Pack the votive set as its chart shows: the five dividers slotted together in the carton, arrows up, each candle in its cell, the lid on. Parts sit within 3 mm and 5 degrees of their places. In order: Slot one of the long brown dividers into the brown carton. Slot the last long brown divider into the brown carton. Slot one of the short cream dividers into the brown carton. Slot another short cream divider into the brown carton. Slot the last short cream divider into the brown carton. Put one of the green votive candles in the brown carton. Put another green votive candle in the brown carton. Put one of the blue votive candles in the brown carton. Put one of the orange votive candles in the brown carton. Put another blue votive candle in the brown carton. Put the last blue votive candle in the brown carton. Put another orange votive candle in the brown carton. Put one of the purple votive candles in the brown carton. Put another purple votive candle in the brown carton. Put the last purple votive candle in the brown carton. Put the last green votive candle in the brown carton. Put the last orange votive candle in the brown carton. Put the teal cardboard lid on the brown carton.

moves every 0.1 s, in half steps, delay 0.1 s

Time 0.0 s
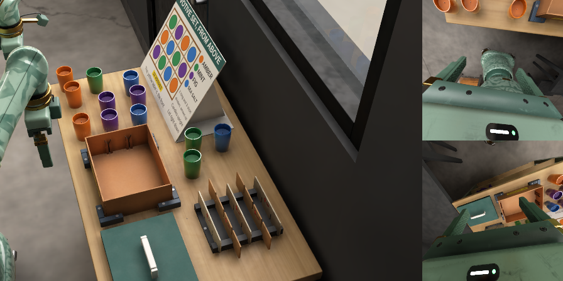C546 R413737475499600499479500598110e388708413 L376759565500600500521500402110e348709632

hold
B501499501
B503497503
R500500500 L500500500 B505493506
B508490508
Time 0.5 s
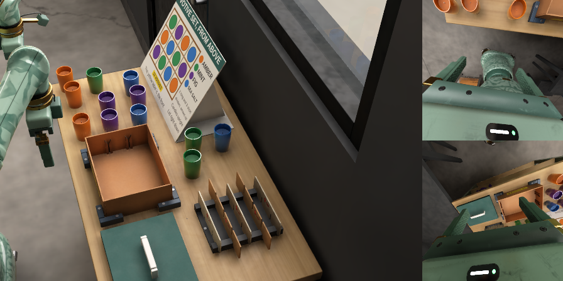C546 R415737476500600499478501597110e390709412 L377759565500600500522500402110e348709631

B511487511
B514483514
B516481516
B518479518
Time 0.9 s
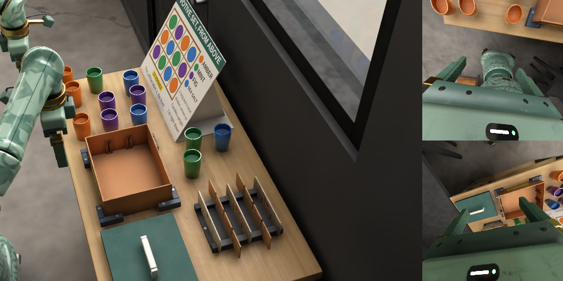C546 R424737475499600499473500596110e401709411 L382759563500600500527500404110e350709628

B520477520
B521475521
B522474521
B523473523
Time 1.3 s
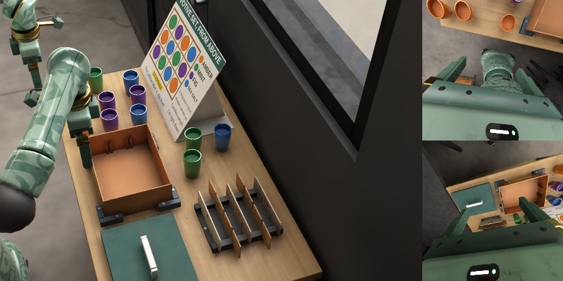C546 R438737475499600499467500594110e418709410 L390759560500600500533500406110e354709623

B523473523
B523473523
R499498499 L499498499 B523473522
B522474521
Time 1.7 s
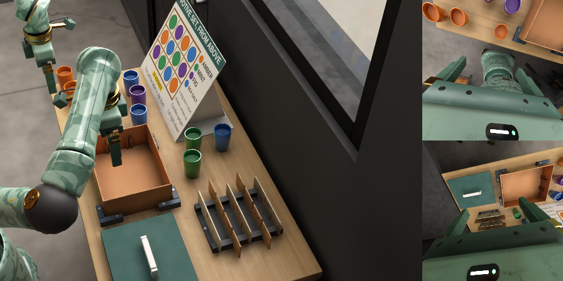C546 R450737476499600499461501592110e437708410 L398759558500600500538500408110e358709618

B521476520
B519478519
B516480517
B514483514
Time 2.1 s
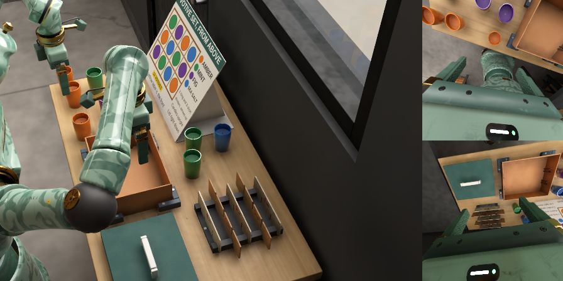C546 R462737478499600499456500590110e453708411 L405759556500600500544500410110e362709614

B512486512
B510489510
B507492507
B504495504
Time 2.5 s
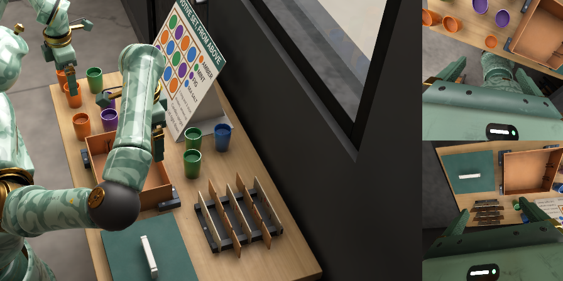C546 R469737479499600499453500588110e461708412 L409759556500600500547500412110e364709612

hold
hold
hold
R500508500e503508500 L500508500e499500499
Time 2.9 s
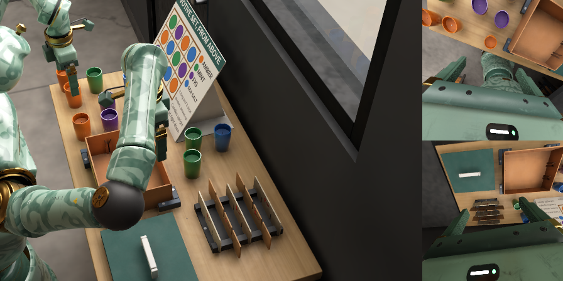C546 R469737479500600499453501588110e462708412 L409759556500600500547500412110e364709612

R504526501499500501500e507524501 L503526500499500501500e499508499
R504542501e513540501 L504540501e501520501
R503548503e516548498 L503548503e491508492
R497544500e516546498 L501548501e478490482
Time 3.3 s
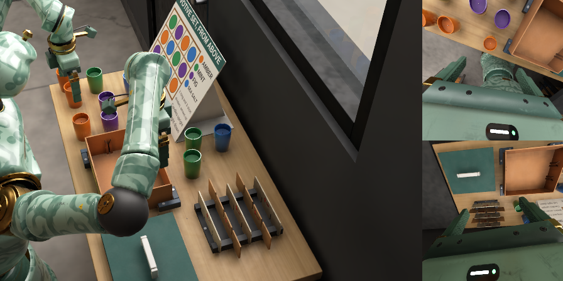C546 R470746480499600498453501588110e464716412 L410767556499600499547500412110e364711612

R494536497e513542498 L503544503499500501500e491506489
R494520497501500499500e507534498 L507530504e503526500
R496506499
hold
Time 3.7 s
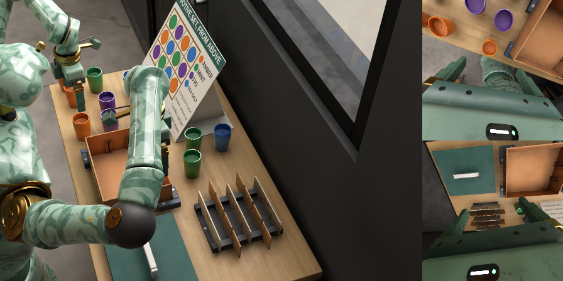C546 R469751479500600499453501588110e466723412 L411774557498600498547500412110e363714610

R494494497
hold
hold
R511508500500512500460 L502500521500512500460e499522518
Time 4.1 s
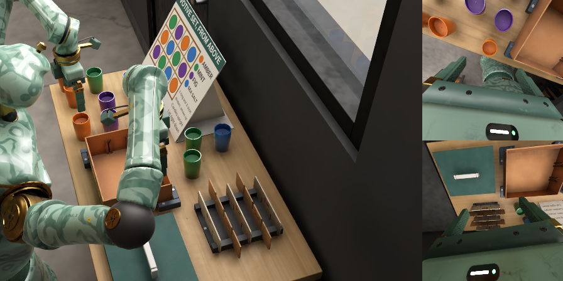C546 R469751479500600499454501589109e466723412 L411774557498600499546500411110e363714610

R520512499500524500460 L504498542500524500460e497546535
R527518501500532500460 L507500556500532500460e494558541
R530520501500534500460 L509500561500536500460e490556537
R530518498500536500470 L509498561501538499462
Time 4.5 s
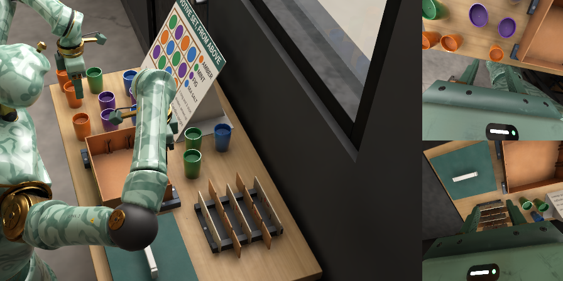C546 R475754479499600499473501596030e468725412 L413774568498600498526499403030e361725618

R530518498501536499500 L507498562501538499500
R531520499501536499500 L509500563501538499500
R530520501500536500500 L509500563501538499500
R530520501499536499500 L507498562501538499500
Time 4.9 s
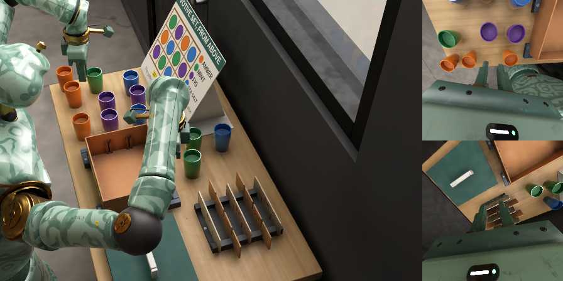C546 R481759479499600500501500600028e469728412 L414774582499600499498499400020e356733623

R530518501499536499500 L509500561501538499500
R531518499500534500500 L509504558501536499500
R531520499500534500500 L507506551501530499500
R530520498501536499500 L504510537501522499500
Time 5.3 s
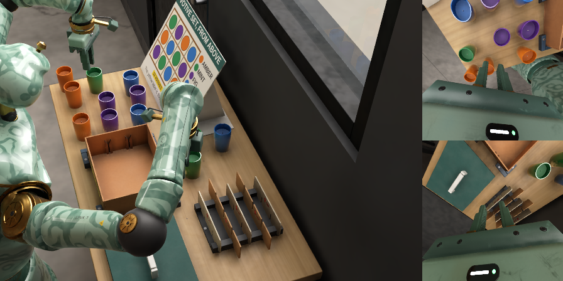C546 R489764479499600499531501595028e471731413 L416775595500600499470499405020e353739625

R528518499501536499500 L502512524503514500500
R528518499500536500500 L502508510
R531520499500534500500 L500502503500502500500
R531520499501536499500
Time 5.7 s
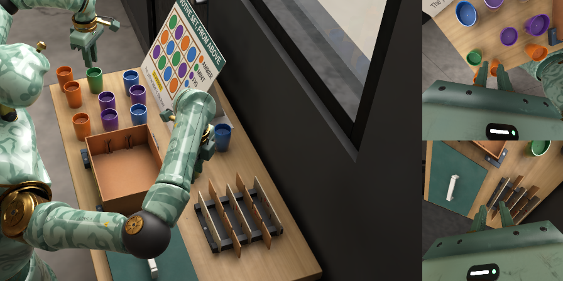C546 R495767480499600500552501585028e473734414 L417777598499600500465499406020e353741626

R528520499499536499500
R531520499499536499500
R531522499500534500500
R530522498501534499500
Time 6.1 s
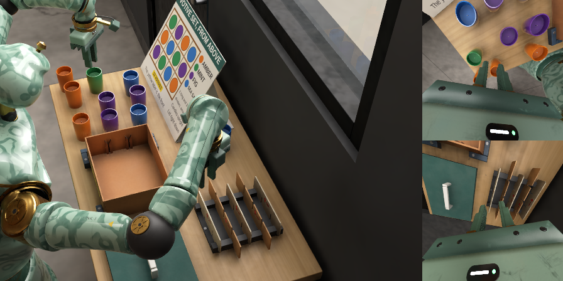C546 R502772480499600500573501568028e475737415 L417777598499600500465499406020e353741626

R528526499501536499500
R528530499500536500500
R530534501499534499500
R528544499500532497500
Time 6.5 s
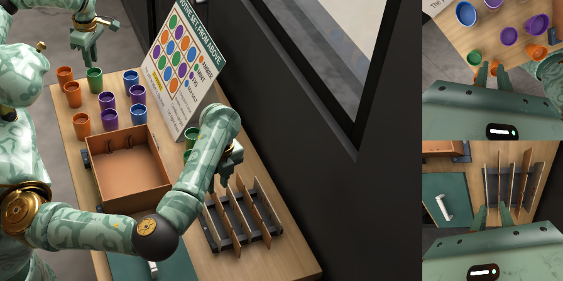C546 R509779480499600500589501546028e477741417 L417777598499600500465499406020e353741626

R523550499501528499500
R513546498500518500500
R506536500
R501520499
